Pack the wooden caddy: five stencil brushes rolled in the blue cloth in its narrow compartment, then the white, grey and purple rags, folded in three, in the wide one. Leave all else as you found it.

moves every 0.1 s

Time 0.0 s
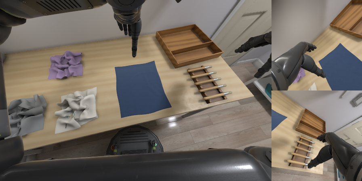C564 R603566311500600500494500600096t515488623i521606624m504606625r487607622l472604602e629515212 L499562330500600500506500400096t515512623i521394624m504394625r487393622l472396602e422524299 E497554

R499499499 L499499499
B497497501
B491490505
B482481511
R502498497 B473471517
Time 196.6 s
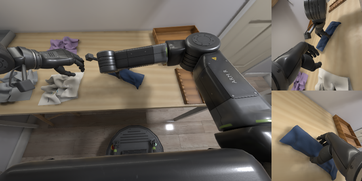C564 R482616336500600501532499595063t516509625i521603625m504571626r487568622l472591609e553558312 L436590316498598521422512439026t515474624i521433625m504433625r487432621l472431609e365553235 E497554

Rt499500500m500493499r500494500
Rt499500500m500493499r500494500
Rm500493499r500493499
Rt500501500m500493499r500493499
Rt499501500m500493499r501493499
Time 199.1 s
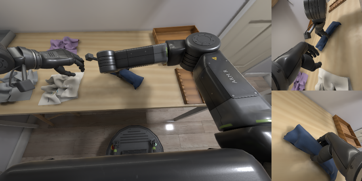C564 R482616336500600501532499595041t517516625i521584629m503560628r488571621l472588610e553558312 L436590316498598521422512439026t515474624i521433625m504433625r487432621l472431609e365553235 E497554

R501499499t499515498i500502498m502485495
Rt499516497i500501497
Rt499517497i500499499m502484494r500498500
Rt499518497i500498499m501482494
Rt499519496i500497499m500481493
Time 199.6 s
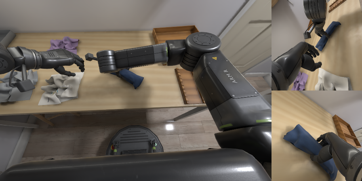C564 R482616336500600501532499595041t518516624i521584627m504561629r488568621l472588610e553558312 L436590316498598521422512439026t515474624i521433625m504433625r487432621l472431609e365553235 E497554

Rr500498500
Rt499521496i500497500m501481493
Rt498521496i500497500
Rr500498500
Rt498522496i500498499
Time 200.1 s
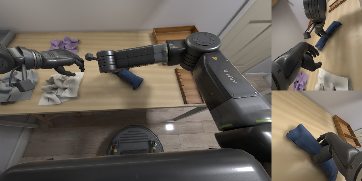C564 R482616336500600501532499595037t519517624i521579626m501560630r487567621l472588610e553558312 L436590316498598521422512439026t515474624i521433625m504433625r487432621l472431609e365553235 E497554

hold
R501498500i500499500r500498500
R501494500
R502489500500500500500i500499500
R502482499t497517497i500501500m503481492r500498500l500502499
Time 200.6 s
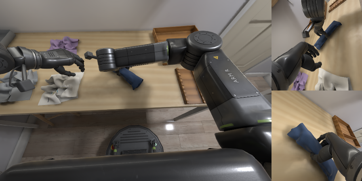C564 R482614336500600501532499595033t519520624i521578625m501560630r487565622l472588610e553557312 L436590316498598521422512439026t515474624i521433625m504433625r487432621l472431609e365553235 E497554

R504478499500499500500t497512498i500503500m503484493e503486501
R506480499500496500500t497504499
R509482501500494500500t497504500r500499500
R511485502500492500500t497506499i500499500
R513486503500491500500t498510498i500498500r500499500
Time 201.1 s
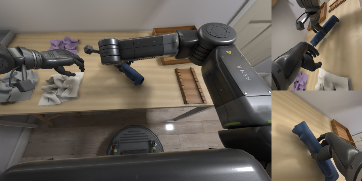C564 R486605337500600501524499597026t518525624i521580625m503552628r487562621l473587610e558551312 L436590316498598521422512439026t515474624i521433625m504433625r487432621l472431609e365553235 E497554

R513487503499491500500t498512497i500497500m502490495r500498500
R514488503499491500500t498514497i500496500
R513488503499490500500t498516496i500496500m501489495r500498499l500503499
R513488503500490500500t498516495i500496499r500498499
R513488503500490500500t497516495i500497499
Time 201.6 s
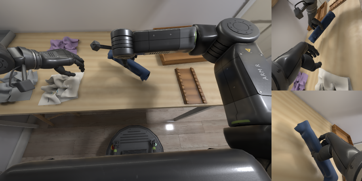C564 R491600338500600500509500600020t520529624i521575625m502554629r487560621l473587610e568548311 L436590316498598521422512439026t515474624i521433625m504433625r487432621l472431609e365553235 E497554

R513488503500491501500
R513489502500492500500i500499500e519492496
R511490502500493500500m503487493e516492496
R508492501500494500500
R506494501499496500500
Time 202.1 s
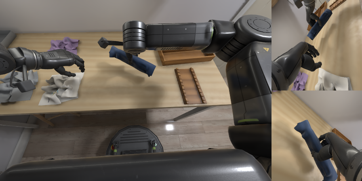C564 R496596340500600500495500600019t520530623i520573625m503555629r487560621l473587610e577546310 L435590316498598521422512439026t515474624i521433625m504433625r487432621l472431609e365553235 E497554

hold
hold
hold
hold
hold
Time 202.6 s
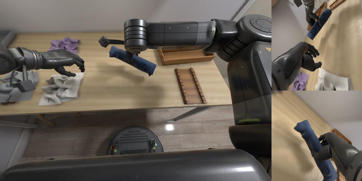C564 R497595340500600499494501600019t520530623i520573625m503555629r487560621l473587610e578545310 L435590316498598521422512439026t515474624i521433625m504433625r487432621l472431609e365553235 E497554

hold
hold
hold
hold
R508498501500498500500
R516498504500497500500
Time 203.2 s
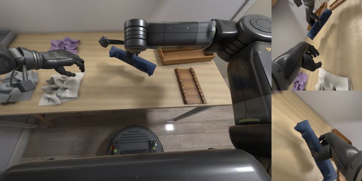C564 R497595340501600499494501600018t520531623i520573625m503555629r487560621l472588610e579545310 L435590316498598521422512439026t515474624i521433625m504433625r487432621l472431609e365553235 E497554

R525497508500495499500
R531497510500494499500
R535497511500493499500
R536497511500493499500e532498486
R536497511500493498500e531497485
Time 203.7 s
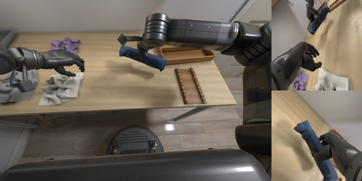C564 R510595345502600499485501599018t520531623i520573625m503555629r487560621l472588610e593546304 L435590316498598521422512439026t515474624i521433625m504433625r487432621l472431609e365553235 E497554

R536497511500493498500e529497484
R536497511500493498500
R536496512500493499500
R536497511500494499500
R536497512500494499500
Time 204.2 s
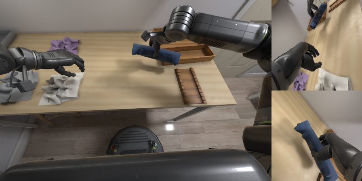C564 R529594351505600500473502596018t520531623i520573625m503555629r487560621l472588610e606545296 L435590316498598521422512439026t515474624i521433625m504433625r487432621l472431609e365553235 E497554

R536497511500493498500
R536496512500493498500
R536497511500493498500e519499483
R536497511500493498500e517499484
R536497511500493498500e515499485
